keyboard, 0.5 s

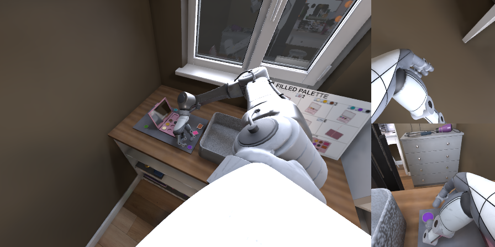R 17 608 399, 42 79 -45, -74 0 -68, 15, tips 16 28 122, 18 72 124, 7 47 80, -11 43 71. L -582 151 -87, -34 23 91, 91 -18 38, 104, tips 9 10 133, 25 -112 135, 6 -113 135, -11 -113 131. Base. Head -44 48. Camera 1450, 0 75 66, 100 0 0

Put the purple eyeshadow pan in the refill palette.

R> d7 f21 s13
